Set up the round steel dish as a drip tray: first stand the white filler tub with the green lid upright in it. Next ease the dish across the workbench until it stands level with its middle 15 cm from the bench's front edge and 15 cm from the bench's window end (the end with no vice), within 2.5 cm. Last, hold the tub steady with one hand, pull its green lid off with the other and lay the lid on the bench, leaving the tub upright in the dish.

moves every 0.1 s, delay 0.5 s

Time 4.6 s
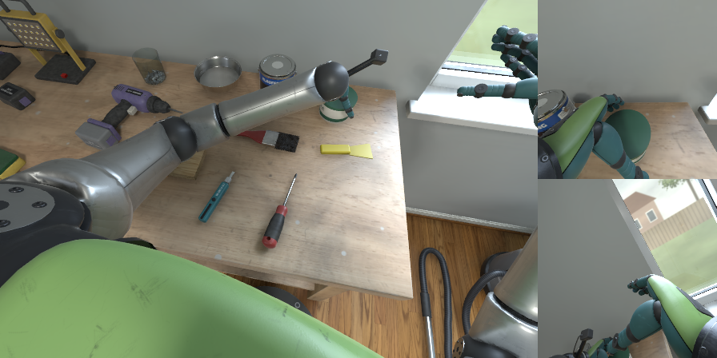C560 R588564342428521566556462573096t515488623i521606624m504606625r487607622l472604602e586621232 L549620385547587516520507402096t515523617i521383617m504383618r487382615l472385594e451598328

hold
Lt500498501i500502502m500502502r500502502l500502502
L500501500t500492505i500508505m500508505r500508505l500507506
Lt500488506i500512507m500512506r500512506l500511508
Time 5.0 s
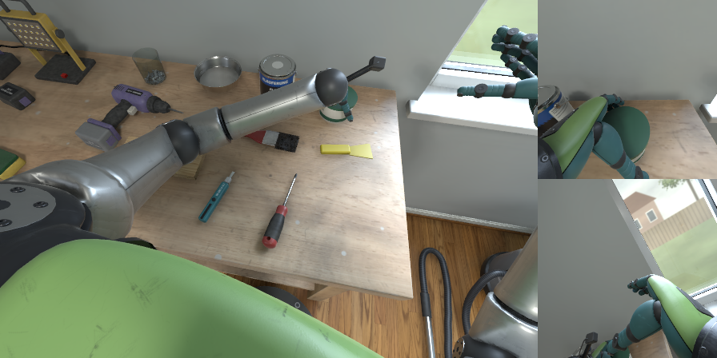C560 R588564342428521566556462573096t515488623i521606624m504606625r487607622l472604602e586621232 L550624386548587516520507402096t515523617i521383617m504383618r487382615l472385594e452599327

Lt500490505i500513506m500512505r500512505l500510507
Lt500490503i500502500m500511502r500511502l500509505
L500502499t500499501m500510501l500508504
Li500501500m500501500l500503502
Lt500490503i499508503m500503501r500502501
Lt500475505i499513505m500505501
L500502501t500466505i499516505m500508501r500503501
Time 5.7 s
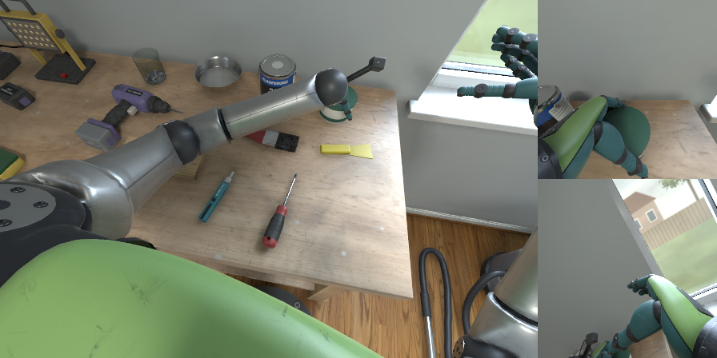C560 R588564342428521566556462573096t515488623i521606624m504606625r487607622l472604602e586621232 L550624386548586516520507402096t515514622i521390623m504394624r487393621l472395602e452600327

Lt500469504i499517505m500509501
Lt499473504i499519505m500510501r501505501
Lt499475503i499520505m501511501
Lt498475503
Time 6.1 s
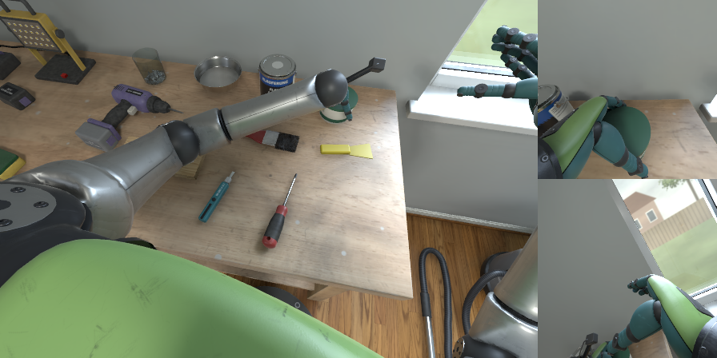C560 R588564342428521566556462573096t515488623i521606624m504606625r487607622l472604602e586621232 L550624386548587516520507402096t515514622i521392623m504398625r488400621l472401605e452600327

hold
L500501500
L500491500e499494504
L500478500e499490508
L497461502e500486510
L494451502500499500500i498517504e500483511
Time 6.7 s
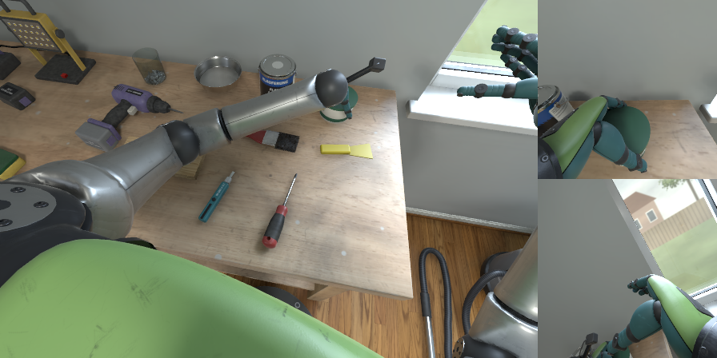C560 R588564342428521566556462573096t515488623i521606624m504606625r487607622l472604602e586621232 L550624386548586517520507402096t516508624i522392623m504397626r488399622l472401605e452600327

L491447504500498500500e501480513
L489447504500498500500e500479513
L482450507500497500500e496479512
L474456510500495500500e490481510
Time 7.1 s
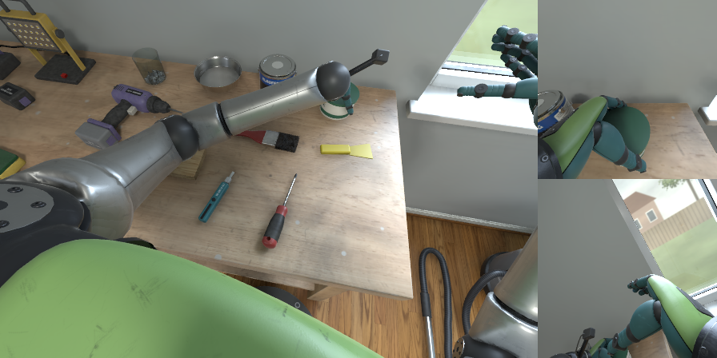C560 R588564342428521566556462573096t515488623i521606624m504606625r487607622l472604602e586621232 L550618386547587516521507402096t514508624i522392623m504397626r487399622l472401605e452598329

L464466513500493500500e483485507
L457476515500492500500e477490504
L453486517500491501500e472494501
L451493518500490501500e470496499
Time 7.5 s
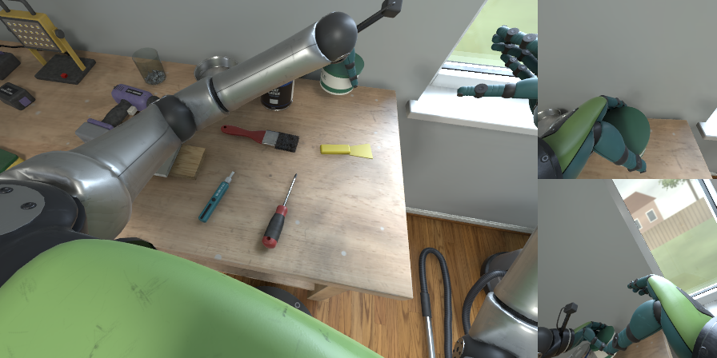C560 R588564342428521566556462573096t515488623i521606624m504606625r487607622l472604602e586621232 L546595387547586517523507403096t514508624i522392623m504397626r487399622l472401605e452590334

L450498518500490500500e468497497
L449500518500490500500t501475503i497517504e468498495
L451503518500490500500e470498494
L452505518500490500500e471499492
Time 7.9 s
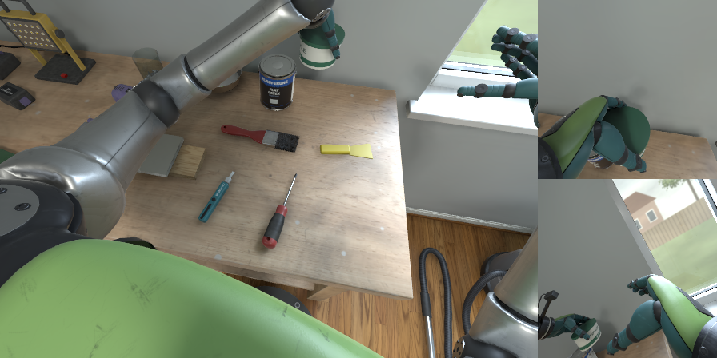C560 R588564342428521566556462573096t515488623i521606624m504606625r487607622l472604602e586621232 L529582393545586522534507406096t514508624i522392623m504397626r487399622l472401605e444583337

L452511517500490501500e471500491
L453515517500490501500e472501489
L455522516500491500500e473503487
L458527515500492500500e475504486
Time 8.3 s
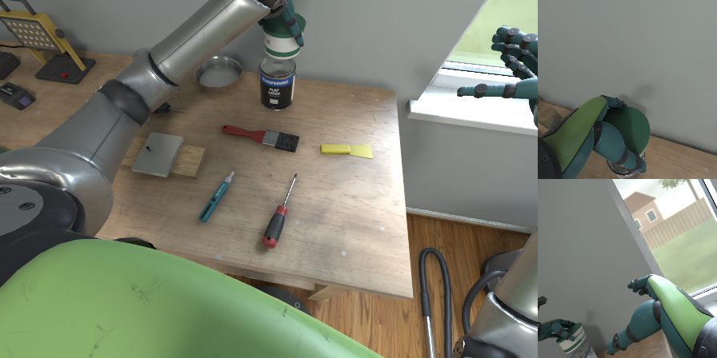C560 R588564342428521566556462573096t515488623i521606624m504606625r487607622l472604602e587621232 L507582402541586529548507412096t515508624i521393623m504397626r487399622l472401605e431582336

L462531513500492500500e479505487
L467531512500493500500e483505488
L473528510500494501500t499476503e487505490
L477524508500495501500e490504492
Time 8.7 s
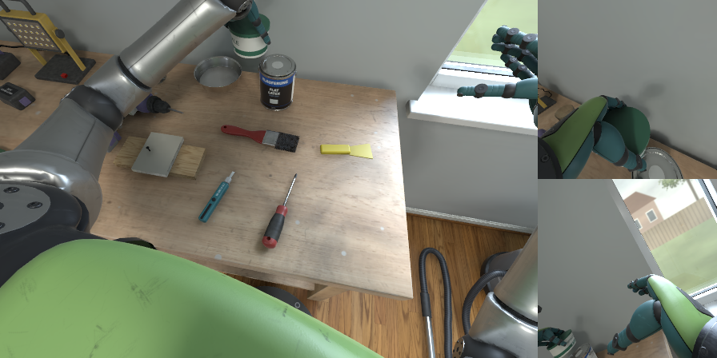C560 R588564342428521566556462573096t515488623i521606624m504606625r487607622l472604602e586621232 L489586408537587534559507419096t515508624i521393623m504398626r487399622l472401605e418582332

L481520506500496500500e492503493
L484515505500497500500
L491507503
L498502501
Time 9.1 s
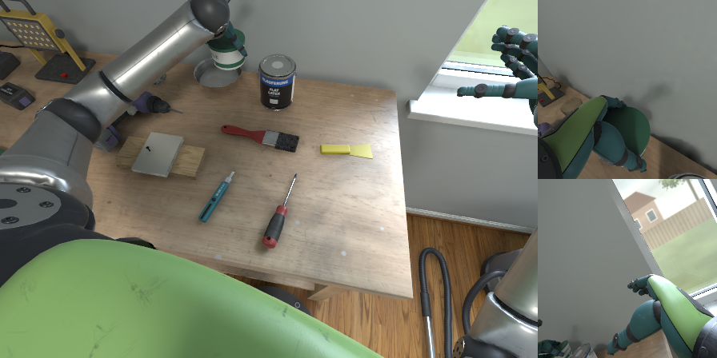C560 R588564342428521566556462573096t515488623i521606624m504606625r487607622l472604602e587621232 L470601415533586538568507427096t515508624i521393623m504398626r487399622l472401605e409584326

hold
hold
L500509505
L501519510
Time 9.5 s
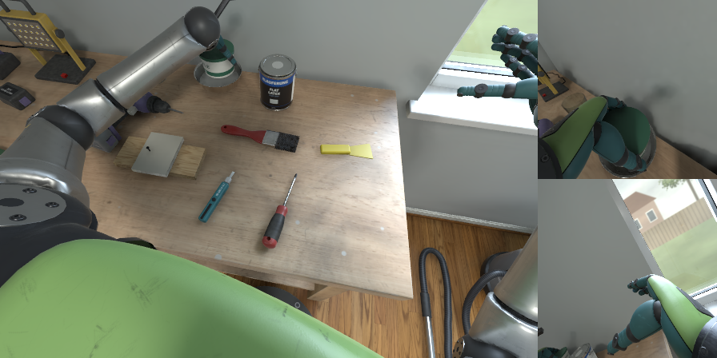C560 R588564342428521566556462573096t515488623i521606624m504606625r487607622l472604602e587621232 L463609418530587540572507431096t515508624i521393623m504398626r487399622l472401605e405586323

L501522508
L500518503
L499514500
L500511499t498476503m501511500r502505501
hold
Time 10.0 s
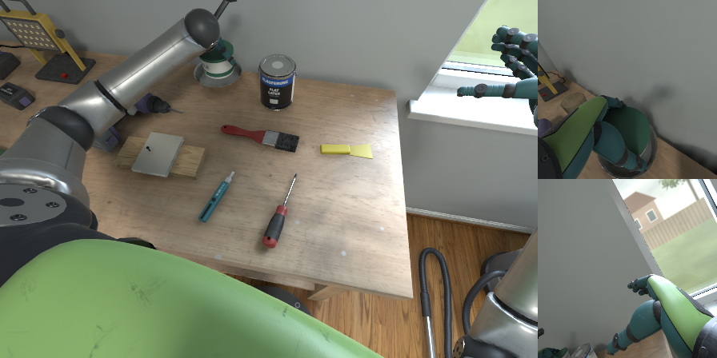C560 R588564342428521566556462573096t515488623i521606624m504606625r487607622l472604602e587621232 L463609418530586540572507431096t515508624i521393623m504398626r487399622l472401605e406586323

L500502500
hold
L500502500
Lt499482503i499512504m501508501r501504501
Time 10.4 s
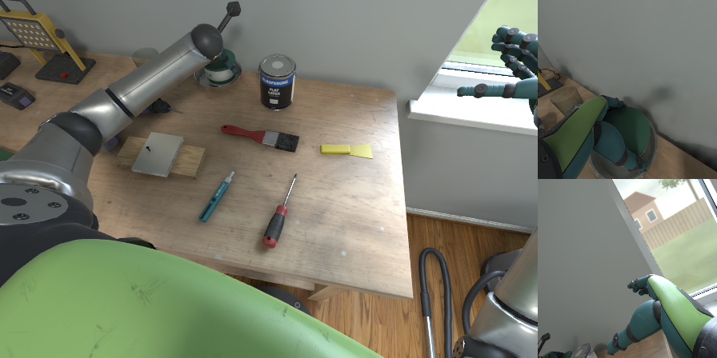C560 R588564342428521566556462573096t515488623i521606624m504606625r487607622l472604602e586621232 L463618421530587540572507431096t515508624i521393623m504398626r487399622l472401605e408589322

Lt500494501i499504501m500503500r500501500
Lt500501500i500501500m500499500r500499500
Lt500501500i499500499m500499500r500499500l500499499
L500501500t500501500i499498499m500498500r500498500l500498499
Lt500500501i499498499m500498500r500497500l500497499
Lt500503499i500495497m500494498r500493498l500494496
Lt500511494i500490492m500491495r500490496l500491494
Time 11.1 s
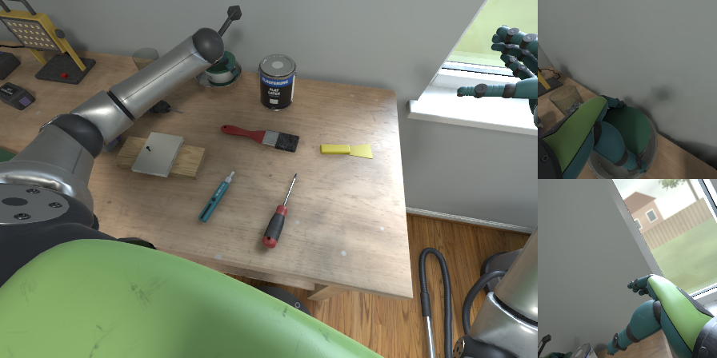C560 R588564342428521566556462573096t515488623i521606624m504606625r487607622l472604602e586621232 L463620421530586540572508431096t514509623i522391623m504397626r488399622l472401605e408590322

L500498500t500511494i500489492r500490495l500489493
L499488499t501508494i500495497l500492495
L498477499t501500499i500501502r500498499e495490504
L498471498t500497501i500505504l500499499e495488504
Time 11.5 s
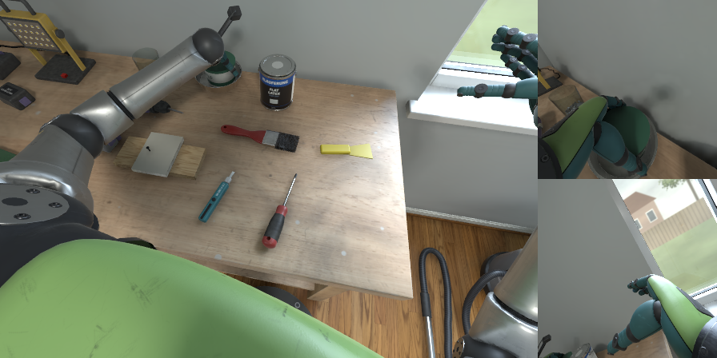C560 R588564342428521566556462573096t515488623i521606624m504606625r487607622l472604602e586621232 L463620421530587540572507431096t514512623i521390622m504395625r488397622l472399604e408590322

L498472497t502497501i500506503e496490504
L499483498i500505503e498494502
L499495500t500499500
hold
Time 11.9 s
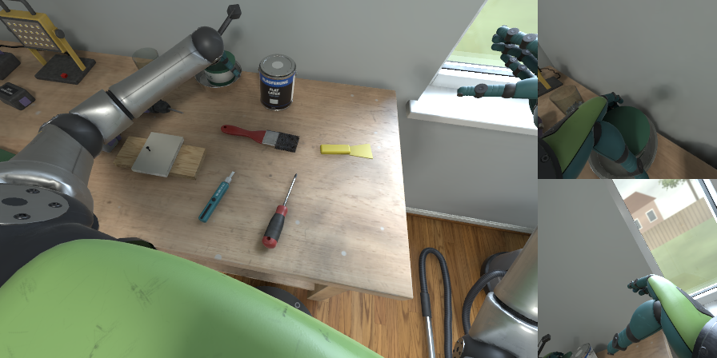C560 R588564342428521566556462573096t515488623i521606624m504606625r487607622l472604602e586621232 L463620421530587540572507431096t514523617i521379614m504387621r487386618l472390598e407589322

hold
L496499499499495498500t499499501i500503502m500502502r500504502l499507505
L491499498498490496500t500493505i500508505m500507505r500509504l499511507
L488499498497487495500t500490505i500512505m500511504r500513504l500513507
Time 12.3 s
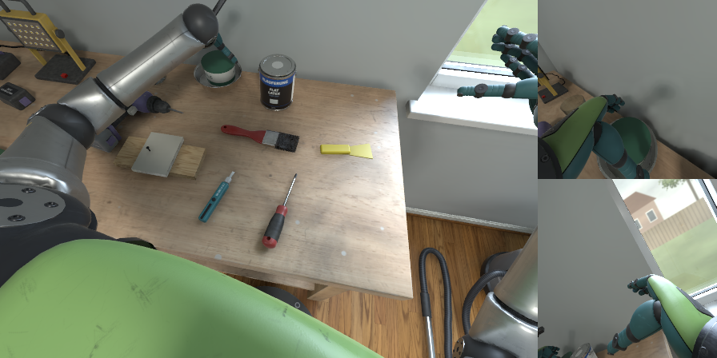C560 R588564342428521566556462573096t515488623i521606624m504606625r487607622l472604602e586621232 L462608420530587540572507431096t517521618i521385618m504386621r487385617l473390598e406585324

L486499498496486495500t500488505i500513504m500513503r500511502l500509505
L486499497495485494500t500488503i500510502m500512501r500510501l501508504
L486498497495485493500i500509500m500512500r500511500l500507503
L486498497495485494500t500494500i500511500m500512500r500513500l500509502
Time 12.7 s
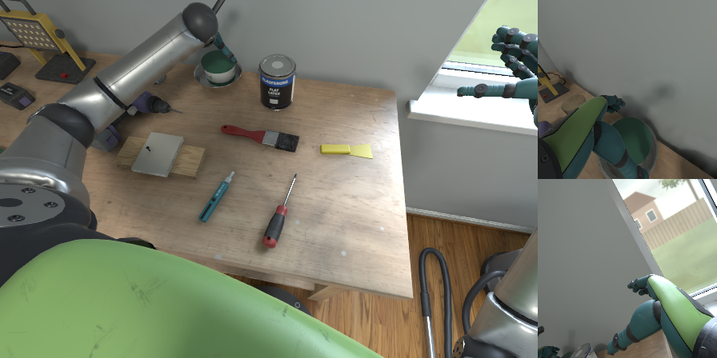C560 R588564342428521566556462573096t515488623i521606624m504606625r487607622l472604602e586621232 L461608420530586540574506433096t515520618i521387620m504386621r487386618l472392599e406585324

L485498498496484494500t500493500i500511500m500512500r500512500l500511501
L485499497496484494500t500490500i500512500m500512500r500512500l500511500
L485499497495485494500t500489500i500512500m500512500r500512500l500511500e503497503
L485499497495485494500t500490500i500512500m500512500r500512500l500511500e503496504
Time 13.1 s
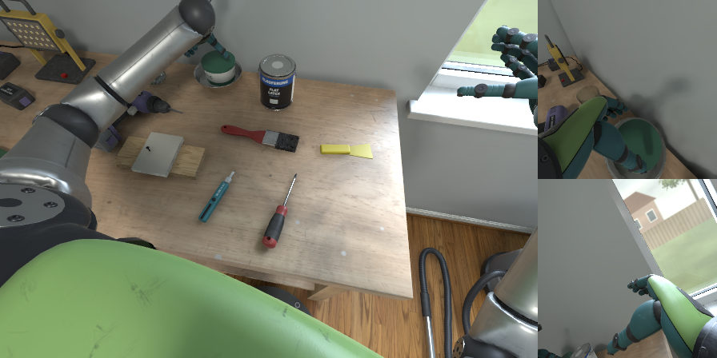C560 R588564342428521566556462573096t515488623i521606624m504606625r487607622l472604602e586621232 L455607419529586542586496450092t515508624i521401625m504400625r487400621l472405607e407586324

L486498498495485494500t500490500i500512500m500512500r500512500l500511500
L487499498496486494500t500490500i500512500m500512500r500512500l500504500
L486499498496486495500t500490500i500506500m500505500r500505500l500503500
L487499497496487495500t500489500i500505500m500505500r500504500
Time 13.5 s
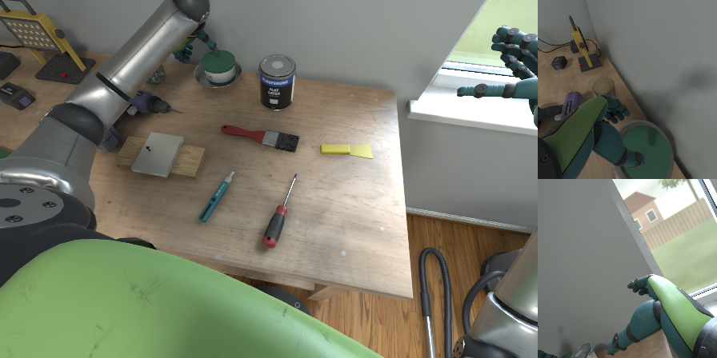C560 R588564342428521566556462573096t515488623i521606624m504606625r487607622l472604602e586621232 L449606418527586543595484472067t515498625i521415626m504416625r487416622l473419609e410586325

L490499498497489496500i500501500m500501500
L492499499497491497500t500493498i500506499m500504499
L493499499497492497500t500497500i500501500m500501500
L496500499t500496499i500502499
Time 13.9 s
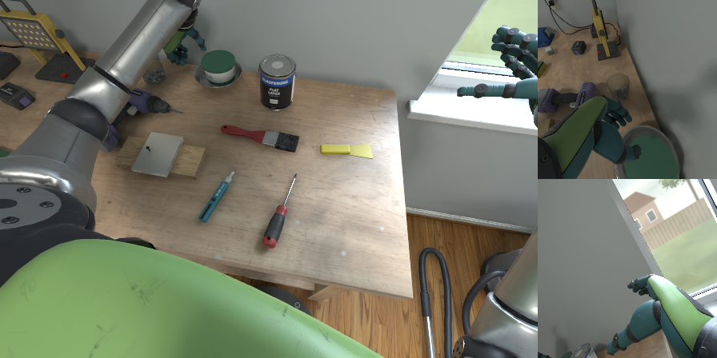C560 R588564342428521566556462573096t515488623i521606624m504606625r487607622l472604602e586621232 L442606417526587543596474495040t515485625i521430626m504431625r487431622l472431610e411585327

Lt501487497i499505498m500503499
Lt500499500i500499500m500501500
Lt500493498i500503499m500502499
L500501500500500499500t499505502i500496502m500498501
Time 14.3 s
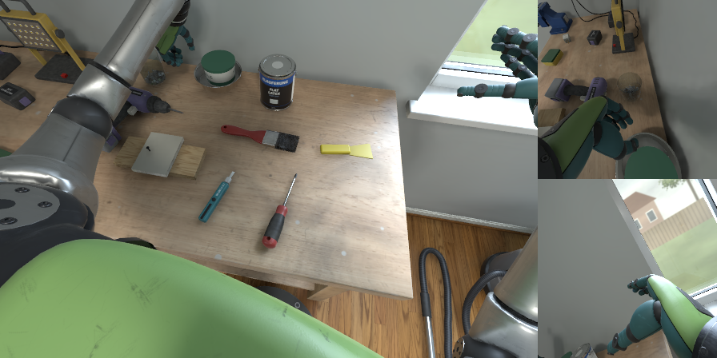C560 R588564342428521566556462573096t515488623i521606624m504606625r487607622l472604602e586621232 L438605416524587542594468513024t515474624i521435625m504435625r487435622l472432610e413585328

L500508501501500493500i500498501
L502517501503500488500i500497501
L503523501503500485500
L504526502503500485500
